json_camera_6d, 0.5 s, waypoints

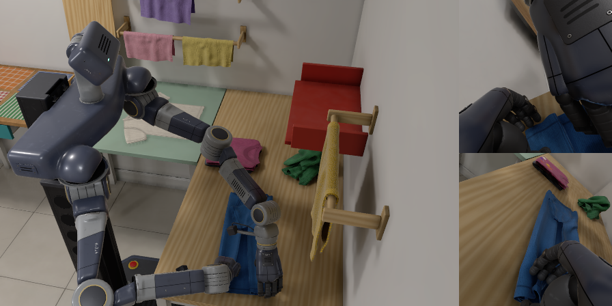R -26 398 1319, 1 74 67, 21 -66 72, 37, tips 15 21 124, 21 73 126, 4 73 125, -13 73 121, -27 76 110. L 98 405 1310, 0 73 69, -6 -69 72, 37, tips 15 -21 124, 21 -73 125, 4 -73 125, -12 -73 122, -28 -75 109. Base. Camera 1982, 0 -77 -64
{"right": {"position": [-0.026, 0.398, 1.319], "rotation": [-0.978, -0.135, 0.158, 0.208, -0.660, 0.721], "gripper": 0.037, "thumb": [0.015, 0.021, 0.124], "index": [0.021, 0.073, 0.126], "middle": [0.004, 0.073, 0.125], "ring": [-0.013, 0.073, 0.121], "little": [-0.027, 0.076, 0.110]}, "left": {"position": [0.098, 0.405, 1.310], "rotation": [-0.998, 0.039, -0.041, -0.056, -0.687, 0.725], "gripper": 0.037, "thumb": [0.015, -0.021, 0.124], "index": [0.021, -0.073, 0.125], "middle": [0.004, -0.073, 0.125], "ring": [-0.012, -0.073, 0.122], "little": [-0.028, -0.075, 0.109]}, "base": [0.000, 0.000, 0.000]}

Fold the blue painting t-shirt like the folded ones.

{"right": {"position": [-0.026, 0.403, 1.323], "rotation": [-0.978, -0.137, 0.159, 0.210, -0.665, 0.717], "gripper": 0.037, "thumb": [0.015, 0.021, 0.124], "index": [0.021, 0.072, 0.126], "middle": [0.004, 0.073, 0.125], "ring": [-0.013, 0.073, 0.121], "little": [-0.027, 0.076, 0.110]}, "left": {"position": [0.099, 0.413, 1.313], "rotation": [-0.998, 0.040, -0.040, -0.056, -0.686, 0.725], "gripper": 0.038, "thumb": [0.015, -0.021, 0.124], "index": [0.021, -0.073, 0.125], "middle": [0.004, -0.072, 0.126], "ring": [-0.012, -0.073, 0.122], "little": [-0.028, -0.075, 0.109]}, "base": [0.000, 0.000, 0.000]}
